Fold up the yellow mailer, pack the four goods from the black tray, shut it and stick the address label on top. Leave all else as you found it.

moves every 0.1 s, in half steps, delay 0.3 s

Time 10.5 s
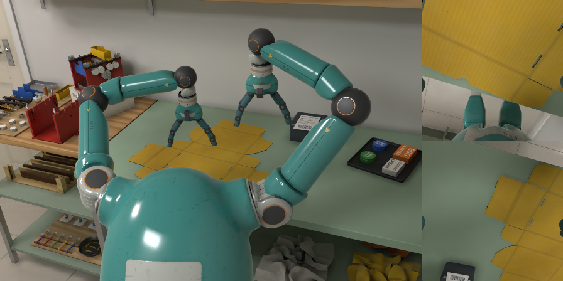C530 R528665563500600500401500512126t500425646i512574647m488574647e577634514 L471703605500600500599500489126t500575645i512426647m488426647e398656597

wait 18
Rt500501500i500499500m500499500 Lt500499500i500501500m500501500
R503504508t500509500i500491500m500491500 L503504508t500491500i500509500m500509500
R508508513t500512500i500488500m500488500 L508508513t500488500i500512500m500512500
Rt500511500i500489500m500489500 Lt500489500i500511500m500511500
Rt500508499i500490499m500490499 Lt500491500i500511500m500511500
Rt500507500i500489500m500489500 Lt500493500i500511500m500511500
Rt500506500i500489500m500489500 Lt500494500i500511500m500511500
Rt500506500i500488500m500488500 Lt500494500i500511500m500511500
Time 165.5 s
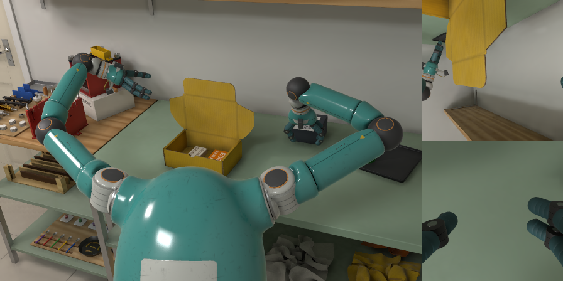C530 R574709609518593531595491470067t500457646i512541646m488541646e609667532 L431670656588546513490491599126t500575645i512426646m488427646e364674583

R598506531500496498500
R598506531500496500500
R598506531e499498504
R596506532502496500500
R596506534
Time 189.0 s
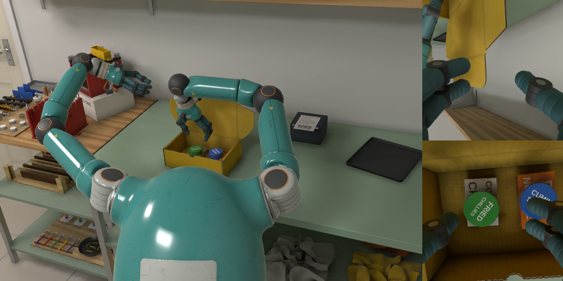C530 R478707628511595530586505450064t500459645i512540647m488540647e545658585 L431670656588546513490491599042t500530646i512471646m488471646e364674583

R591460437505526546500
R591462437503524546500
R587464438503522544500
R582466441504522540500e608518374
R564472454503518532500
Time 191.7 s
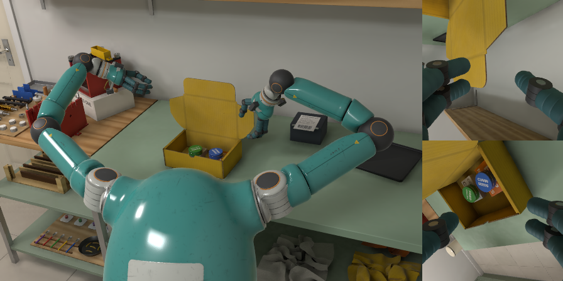C530 R519687599459580544536559428064t500459645i512540647m488540647e600666533 L431670656588546513490491599042t500530646i512471646m488471646e358674584

R510500513500496500500 L502500498500496500500 B496513489
R510500513500496500500 L502500500500494500500 B496513489
R512500514500496500500 L504500499 B495514488
R512500514500494500500 L502500500500496500500 B495515487
R510500515500494500500 L502500498500494500500 B495515487
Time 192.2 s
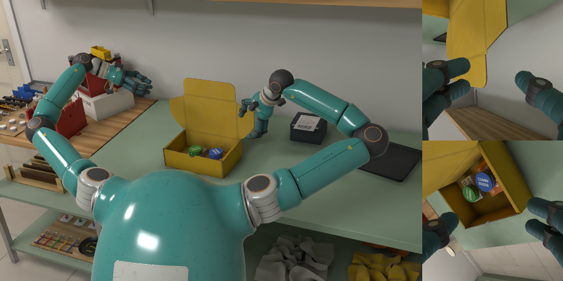C530 R519687599459580544536559427064t500459645i512540647m488540647e595667527 L431670656588546513490491599042t500530646i512471646m488471646e353674586

R513498516500496500500 L502500498500494500500 B495515487
R515500516500496500500 L502500500500494500500 B495516487
R513500516500494500500 L504500497500494500500 B495516486
R511500517500494500500 L502500498500494500500 B495516486
R513500516500494500500 L502500500500496500500 B494516486
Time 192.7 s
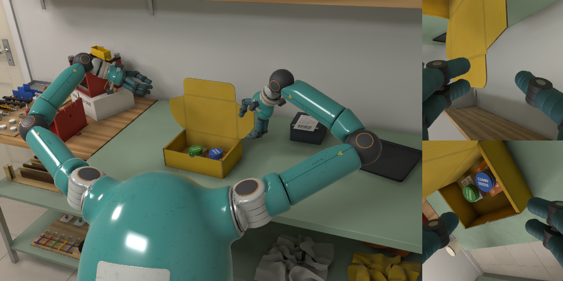C530 R519687599459580544536559427064t500459645i512540647m488540647e587668520 L431670656587547513490491599042t500530646i512471646m488471646e348674588

R515500516500494500500 L504500499500494500500 B494516486
R515498516500494500500 L504500497500494500500 B495517486
R515500516500494500500 L502500498500494500500 B495517486
R513500518500496500500 L502502500500494500500 B495516486
R513500516500496500500 L504500497500494500500 B495516486
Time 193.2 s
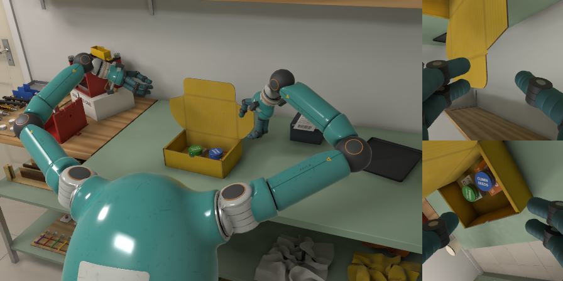C530 R519687599459580544536559427064t500459645i512540647m488540647e579669515 L431670656587547513490491599042t500530646i512471646m488471646e342673592

R514500514502494500500 B495516486
R513500516502494500500e497496507 L502500500500496500500 B494516486
R513498516500496500500 L502500500500494500500 B494515487
R512498514500496500500 L502498498500494500500 B495515487
R512500514500494500500 L504500497500496500500 B496515488
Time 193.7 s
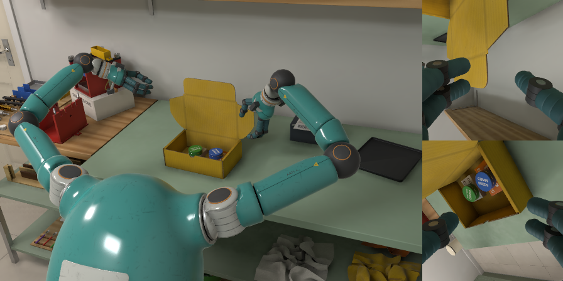C530 R519687599459580544536559428064t500459645i512540647m488540647e571670510 L432671656588547513490491599042t500530646i512471646m488471646e337673596

R512502514 L504502499500496500500 B496514488
R510502515500496500500 L502502500500494500500 B495513488
R512500512500496500500 B495513489
R510500511500496500500 L502498498500496500500 B496513490
R508500513500496498500 L500500502500496500500 B496512490
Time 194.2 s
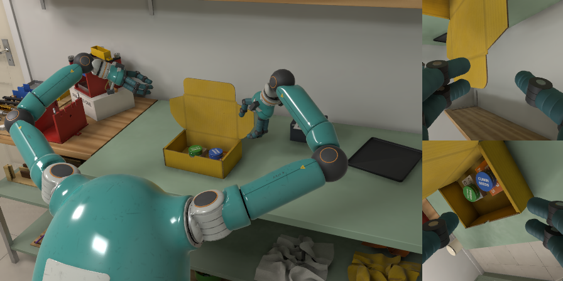C530 R519687599459580544536559427064t500459645i512540647m488540647e563670507 L432671656587547513490491599042t500530646i512471646m488471646e333672599

R510500513500496500500 L502502502500496500500 B497511490
R509500509500496500500 L504500497500496500500 B497510491
R509500507 B497509492
R507500509500498500500 L502500500500498500500 B497508493
R505500507500498500500 L502500500500496500500 B497507494
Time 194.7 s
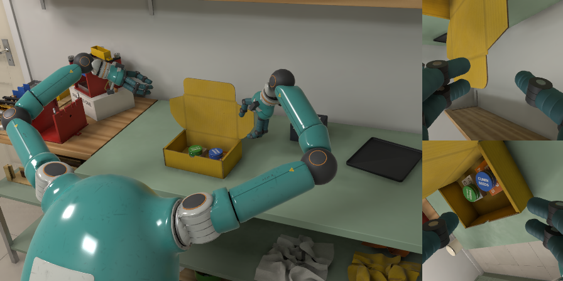C530 R520687599459580544536559427064t500459645i512540647m488540647e556671506 L432670656587547513490491599042t500530646i512471646m488471646e330672603

R505500507500498500500 B498507494
R505500505500498500500 L502500498500498500500 B498506495
R503500506500498500500 B498505496
R503500504500498500500 B499504497
R504500501 B499503497
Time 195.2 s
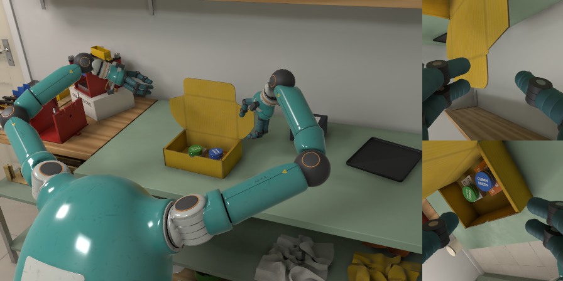C530 R519687599459580544536558427064t500459645i512540647m488540647e552671505 L432670656588547513490491599042t500530646i512471646m488471646e328672605

hold
L500500500500498500500
hold
hold
R500500502
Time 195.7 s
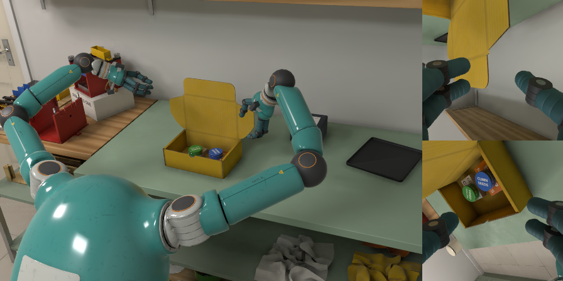C530 R519687598459580544536558427064t500459645i512540647m488540647e551671505 L432670656588547513490491599042t500530646i512471646m488471646e327672605

hold
hold
R509492505494510513500t500502500i500498500m500498500
R518484509488520526500t500510500i500490500m500490500
R522480513483526535500t500505500i500497500m500497500
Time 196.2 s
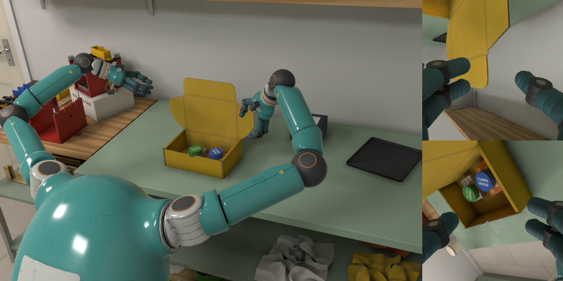C530 R520687599459580544536558427064t500459645i512540647m488540647e551671505 L432670656587547513490491599042t500530646i512471646m488471646e327672605

R525478514482530539500t500516497i500488498m500488498
R527476516480532542500t500505500i500495500m500495500
R529474516480532544500t500511498i500491499m500490499
R527474516480532544500t500498501i500499501m500500501
R526474514480532542500
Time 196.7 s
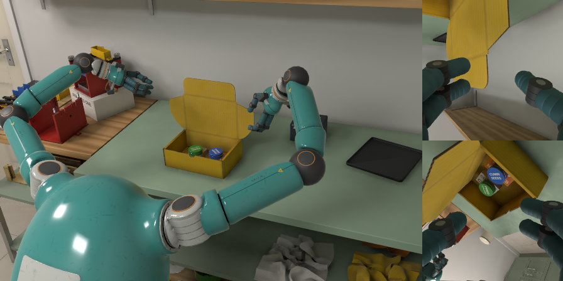C530 R525682602446571545498552415041t500472644i512530646m488530646e550672509 L432670656587547513490491599042t500530646i512471646m488471646e327672605

R526474514480532542500
R525476516480532542500 L504500501500502500500
R513478528480530544500i500501500 L521502505498510498500
R497482545482526543500 L542502512493520495500
R472492565487518534500 L566504522491532491500
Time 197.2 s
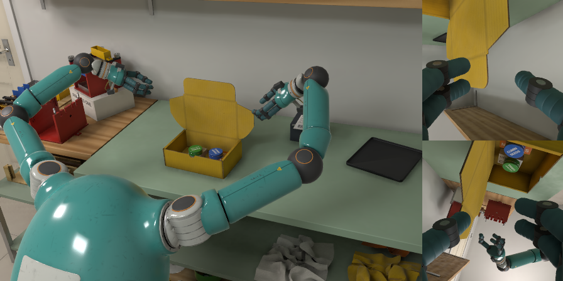C530 R532674606435556551455526415042t500470645i512529647m488529647e549673512 L432670656588547513490491599042t500530646i512471646m488471646e327672605

R450502579492508526500 L585506527488542490500
R438504581497502519500 L589506523488540490500
R438504572498502514500 L583504513491532491500
R445502551 L564500498495518495500
R454500531 L548500486
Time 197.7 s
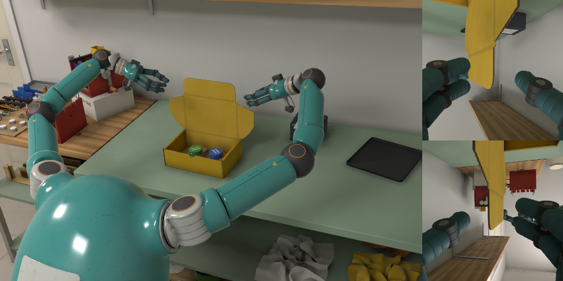C530 R523672624428541555440501420043t500470645i512529647m488529647e544675525 L450672660590540482520500598042t500530646i512471646m488471646e353677618

R457500521 L540500482500500500500
R457500521e491494509 L539500480
R461500520500500502500e491496509 L538500482
R464500518e491496509 L534500485
R478500512e493498509 L521500491
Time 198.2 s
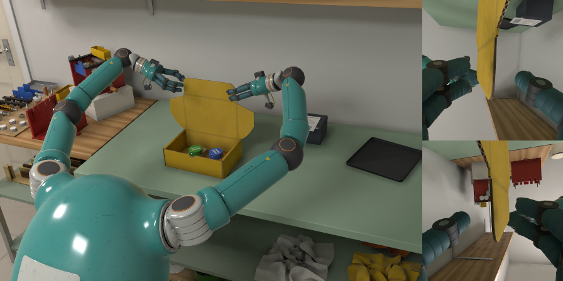C530 R510673634427539556439499421043t500470645i512529647m488529647e540675532 L465672657589538473528501596042t500530646i512471646m488471646e368677620

hold
R500500500 L500500500
hold
hold
L500500500
hold
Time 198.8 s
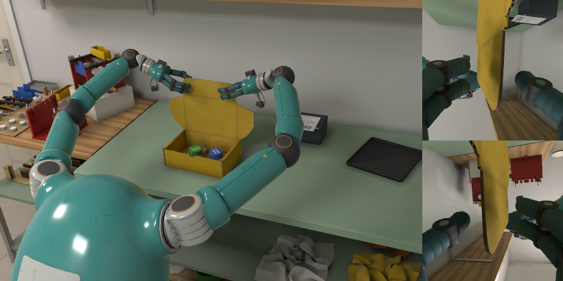C530 R505673636426538556439499421043t500470645i512529647m488529647e539675534 L469672654589538474528501596042t500530646i512471646m488471646e369677620

R502502498
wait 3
Rt500504500i500495500m500495500 Lt500495500i500504501m500504501
hold
Rt500504500i500495500m500495500 Lt500495500i500504500m500504500
Rt500504500i500495500m500494500 Lt500495500i500506500m500506500
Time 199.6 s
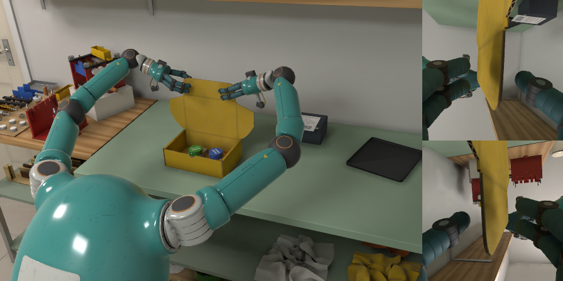C530 R505673636426538556439499421042t500470645i512529647m488529647e539675533 L469672654589538474528501596041t500530646i512472646m488471646e369677620

Rt500504500i500495500m500495500 Lt500495500i500506500m500506500
Rt500504500i500495500m500494500 Lt500495500
Rt500504500i500495500m500494500 Lt500495500i500506500m500506500
Rt500504500i500495500m500494500 Lt500495500i500506500m500506500
Rt500504500i500495500m500494500 Lt500495500i500506500m500506500
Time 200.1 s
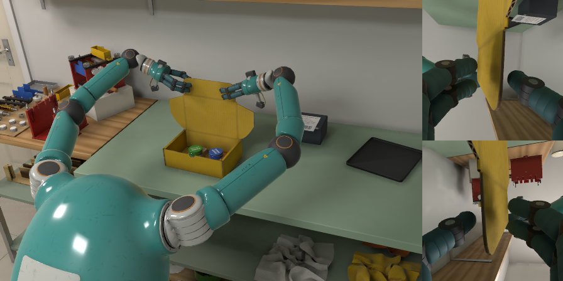C530 R505673636426538556439499421027t500477645i512521647m488521647e539675533 L469672654589538474528501596025t500521646i512479647m488479647e369677620

Rt500504500i500495500m500494500 Lt500495500i500506500m500506500
Rt500504501i500495500m500494500 Lt500495500i500506500m500506500
Rt500504501i500495500m500494500 Lt500495500i500506500m500506500
Rt500504500i500495500m500494500 Lt500495500i500506500m500506500
Rt500506500i500495500m500494500 Lt500495500i500506500m500506500
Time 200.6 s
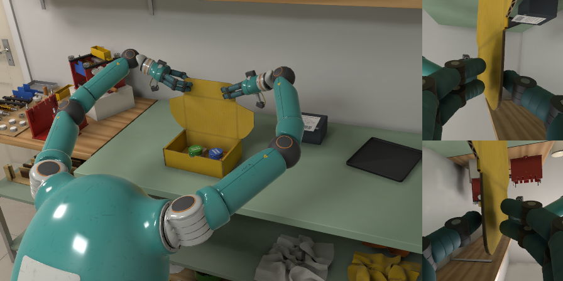C530 R505673636426538556439499421014t500483645i512514647m488512647e539675533 L469672654589538474528501596010t500514646i512487647m488487647e369677620

Rt500506500i500495500m500499500 Lt500495500i500505500m500506500
Rt500505500i500495500 Lt500492496i500506497m500506497
R500500502i500495500m500500499 Lt500480489i500514492m500515492
Rt500511495i500492496m500488495 Lt500471480i500522486m500523486
Rt500522487i500483490m500478489 Lt500470479i500523486m500524485
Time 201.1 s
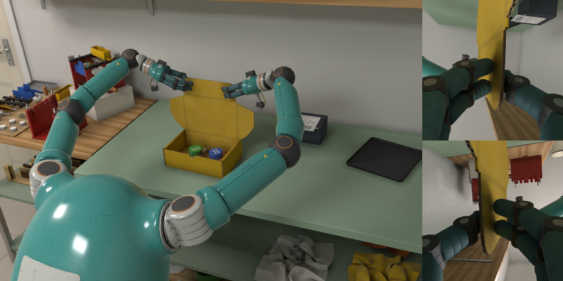C530 R505673636426538556439499421002t500489646i512507647m488509648e539675533 L469672655589538474528501596000t500510646i512494647m488492648e369677620

Rt500531479i500476485m500471484 Lt500470480i500523487m500525486
R499500496505500495500t500530480i500478487m500473485 L497500496506500499500m500524486
R496504488515498490500i500478487 L494504489516502496500
R493506481522496484500 L489506483525502490500
R491506479526496482500 L489508479531504489500
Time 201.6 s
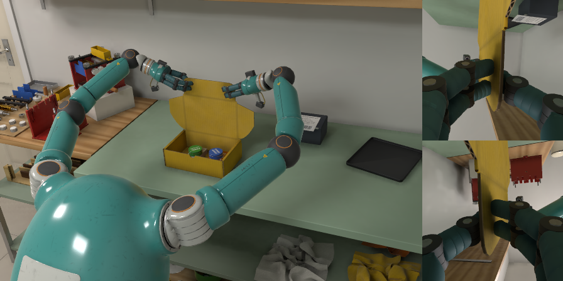C530 R505673636427538556439501420000t500491645i512505646m488506646e539675533 L469672654589538474528500596000t500508645i512495646m488494646e369677620

R490508477529496479500 L489508479535504489500
R490508477529496477500 L489508479537504488500
R493508479529496477500 L489510481537504488500
R493510483531494479500 L489510483535506489500
R494510485531494479500 L490512485535506489500
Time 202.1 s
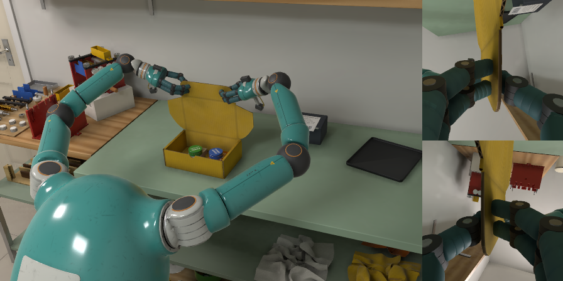C530 R502673630431536562445530422000t500491645i512505646m488505646e545677524 L467672649592535481530471591000t500508645i512494646m488494646e358680619

R494512485531496479500m500476487 L492512487536504486500i500525486m500522488
R494512485531496479500 L492514487536504486500e464512491
R496512486531494479500 L492514489536506486500
R496512488531494481500 L493514491534506487500
R496514490531496481500 L493514493534504487500
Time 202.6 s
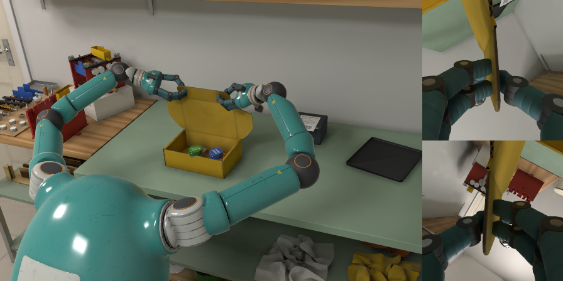C530 R500675626434530569458561433000t500491645i512506646m488504646e550681516 L464674644595529487529440575000t500508645i512494646m488495646e349684618

R496514490531496481500 L493516493536504484500
R496514490533494481500 L493516493536506484500
R497514492533494481500 L495516495534504485500
R497514494532496483500i500476486m500477487 L495514497534504485500
R497514492532498483500 L495516495534504485500
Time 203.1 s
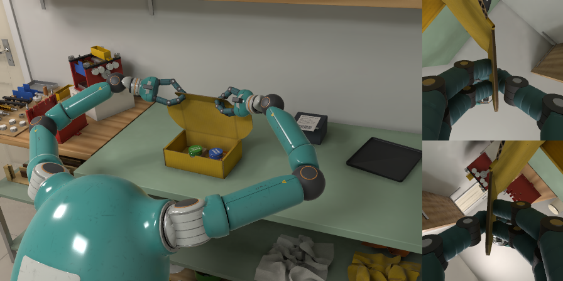C530 R498677623434521573474584452000t500492645i512506646m488504646e552688511 L463677641597520490523416550000t500508645i512494646m488495646e343690616

R497516492534498483500 L495516497534502483500
R497516494534498483500 L495516497536502482500
R499516494534498483500 L495516497536500482500
R499516496534498483500 L498516498534500483500
R500516498534500483500 L498514500534502483500
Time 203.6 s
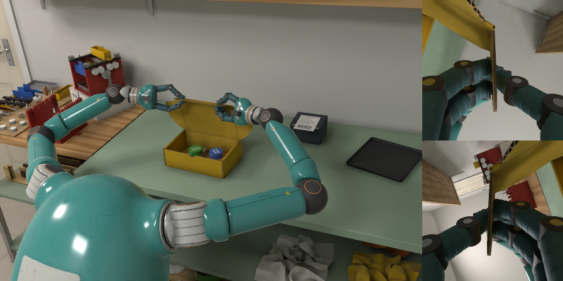C530 R497680621435509575490597480000t500492645i512506646m488504646e553698508 L462680639599509492510403521000t500508645i512494646m488495646e340700615

R500514500532500485500 L498514502534500483500
R500514500530500485500e492546501 L498512502532500483500
R500510500524500488500 L498508500524500486500
R502506500513500494500 L498504500
hold
